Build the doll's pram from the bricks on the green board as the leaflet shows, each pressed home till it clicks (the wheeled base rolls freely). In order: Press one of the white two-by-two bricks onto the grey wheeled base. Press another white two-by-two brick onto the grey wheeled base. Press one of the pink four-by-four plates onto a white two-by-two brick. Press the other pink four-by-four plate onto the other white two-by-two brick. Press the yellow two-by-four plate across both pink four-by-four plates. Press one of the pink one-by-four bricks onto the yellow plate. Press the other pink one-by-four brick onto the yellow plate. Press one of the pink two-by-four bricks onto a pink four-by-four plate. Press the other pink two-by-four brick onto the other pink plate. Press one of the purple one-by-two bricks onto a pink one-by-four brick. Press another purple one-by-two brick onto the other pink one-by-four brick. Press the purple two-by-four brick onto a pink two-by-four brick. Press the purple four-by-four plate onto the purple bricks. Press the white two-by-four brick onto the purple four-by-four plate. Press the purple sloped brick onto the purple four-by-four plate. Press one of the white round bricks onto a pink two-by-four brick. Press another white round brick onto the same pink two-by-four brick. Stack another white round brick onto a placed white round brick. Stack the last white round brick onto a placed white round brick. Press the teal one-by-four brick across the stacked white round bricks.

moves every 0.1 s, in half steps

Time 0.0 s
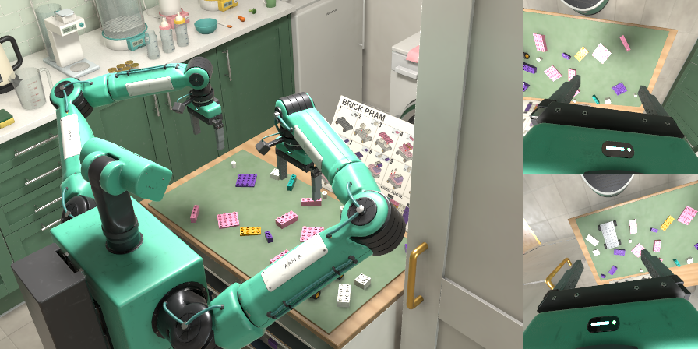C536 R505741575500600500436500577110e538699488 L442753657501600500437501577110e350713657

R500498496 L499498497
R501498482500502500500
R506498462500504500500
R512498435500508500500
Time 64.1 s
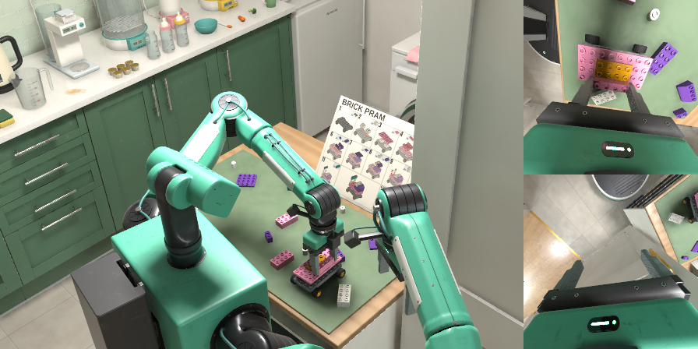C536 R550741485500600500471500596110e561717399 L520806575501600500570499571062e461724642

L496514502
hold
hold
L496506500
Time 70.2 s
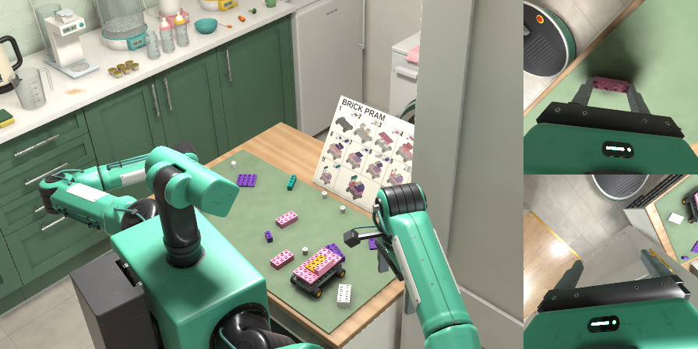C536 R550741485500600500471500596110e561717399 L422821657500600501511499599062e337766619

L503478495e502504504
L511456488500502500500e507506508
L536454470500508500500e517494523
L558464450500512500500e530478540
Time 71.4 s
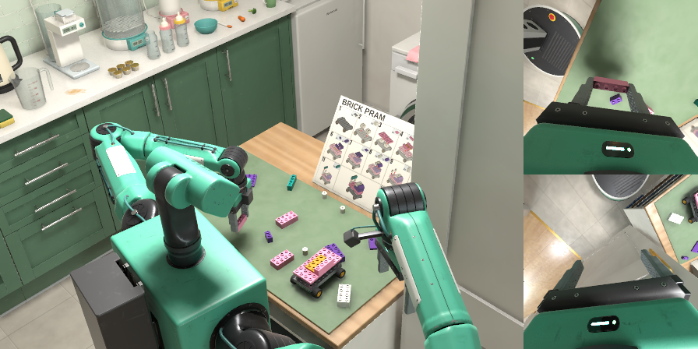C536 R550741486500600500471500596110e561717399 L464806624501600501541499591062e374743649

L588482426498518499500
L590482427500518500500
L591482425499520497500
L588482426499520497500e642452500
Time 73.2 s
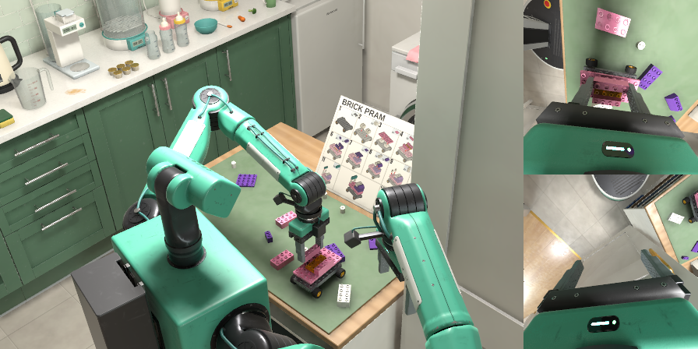C536 R550741485500600500471500596110e561718399 L511802584501600500570499571062e448721647

L496500502
hold
hold
hold
L497504498
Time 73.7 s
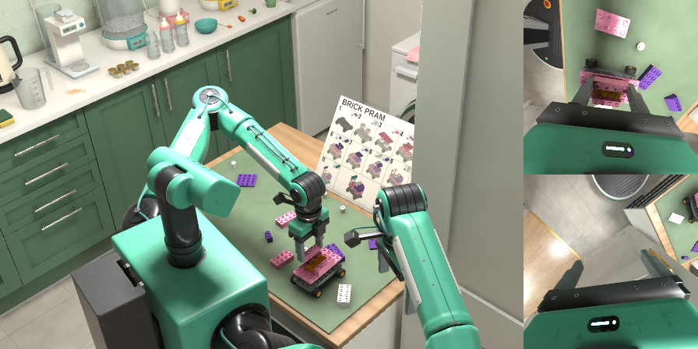C536 R550741485500600500471500596110e561718399 L511803584501600500570499571062e447721647

L498508496
L499508497501502498500
L499506497
L499506497
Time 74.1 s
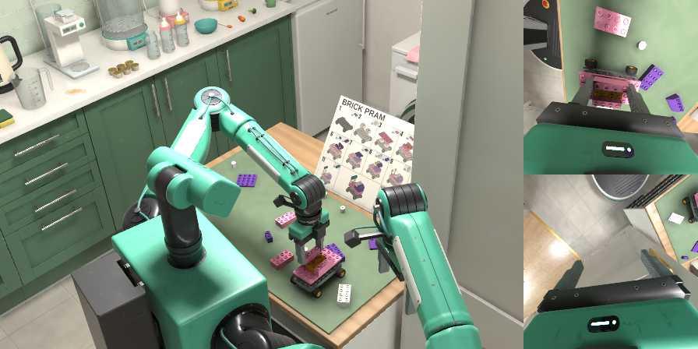C536 R550741485500600500471500596110e561718399 L511804584501600501571499570062e448722647

L499506497
L498506499
L498506499
L498508499
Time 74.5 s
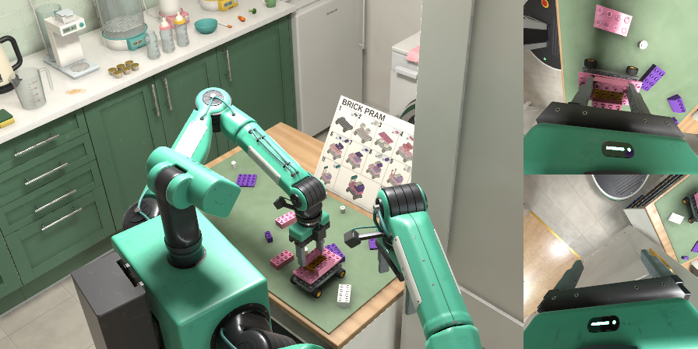C536 R550741485500600500471500596110e561717399 L512806584501600501571499571062e449723647

L497512501
L497514501497500501500
L497512501
L497512501
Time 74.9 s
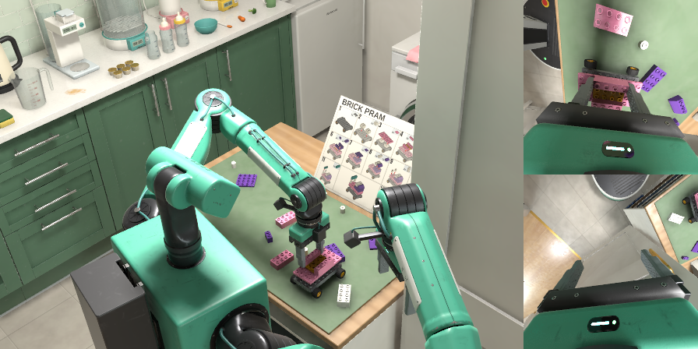C536 R550741485500600500471500596110e561717399 L512807584501600500571499571062e449724647

hold
hold
L497506501
L497500501500500500510
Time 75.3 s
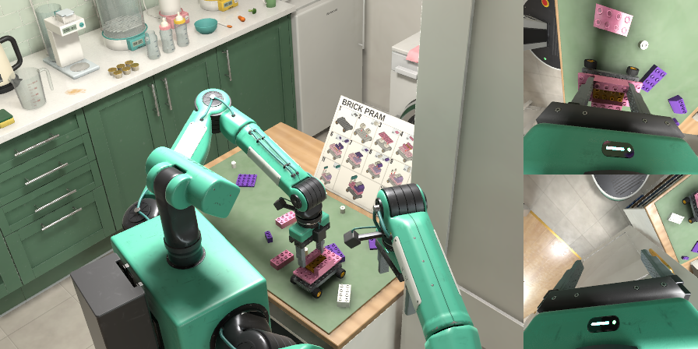C536 R550741485500600500471500596110e561718399 L512807584501600500571499571062e449724647

L498498499
hold
hold
L496494500
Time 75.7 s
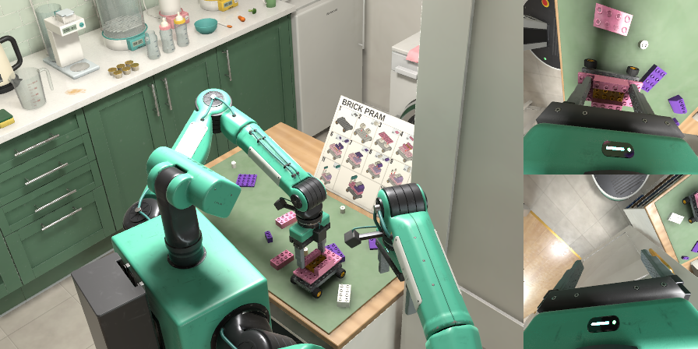C536 R550741485500600500471500596110e561718399 L512806584501600500571499571072e449724647

L495482501
L490468506498502499500e481482501
L471468518498504499500
L452480532500504500500
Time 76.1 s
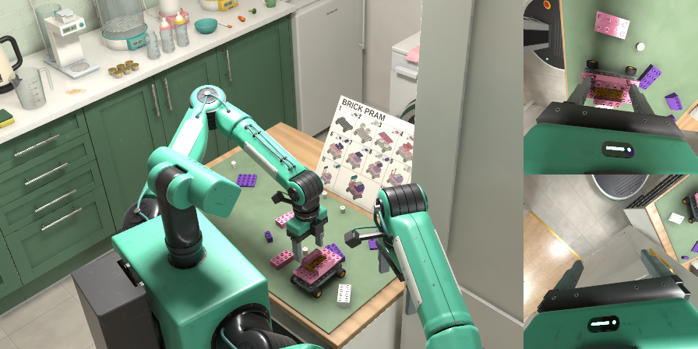C536 R550741485500600500471500596110e561718399 L509801585502600499572499569072e444721648

L440508542500506500500
L437534547500506500514
L443546544500506500500
L452546535e449526513
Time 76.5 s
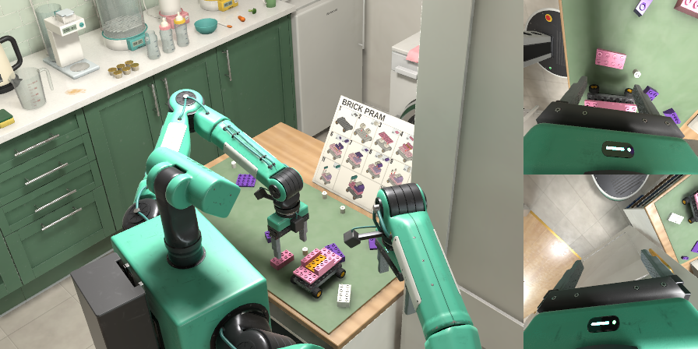C536 R550741485500600500471500596110e561718399 L497807595502600499575499566086e428727653

L467540522502502501500
L479532513
L487524506500502500500
L492514502
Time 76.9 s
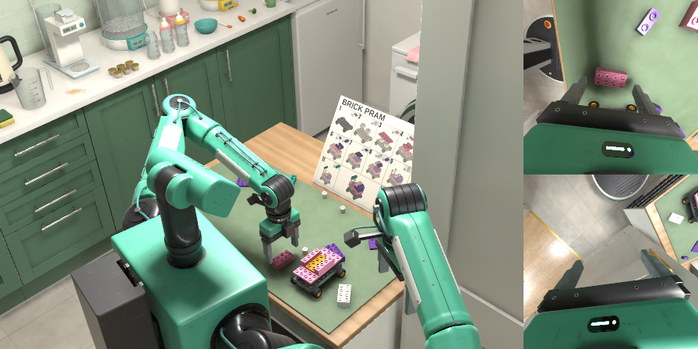C536 R550741485500600500471500596110e561718399 L492815599501600499576499565086e422731655

L497506501
hold
hold
hold
hold
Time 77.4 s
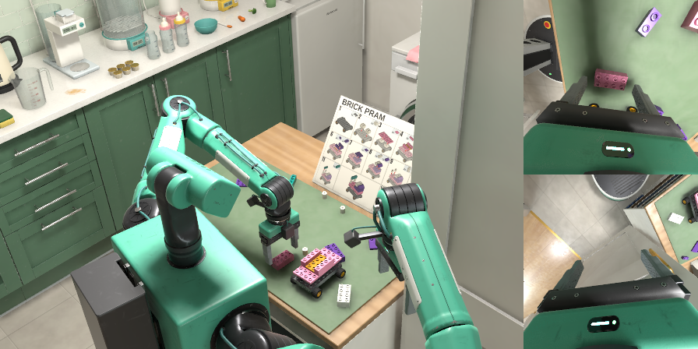C536 R550741485500600500471500596110e561717399 L491816599501600500576499565086e422731655

L498510499
L497522498
L497524498
L498518499
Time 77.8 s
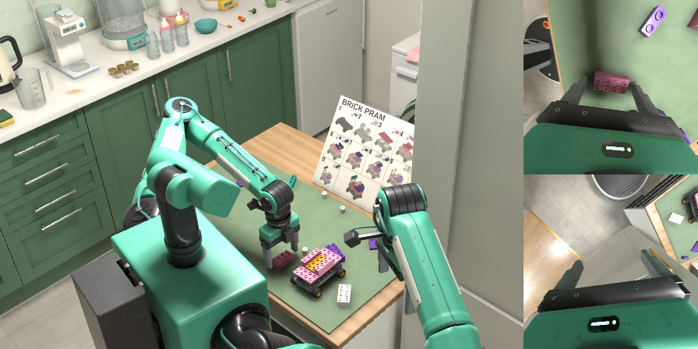C536 R550741485500600500471500596110e561717399 L491819599501600500576499565086e423733655

L498512499
L498506499501500498460
L498502499501500498460
L497500501500500500460
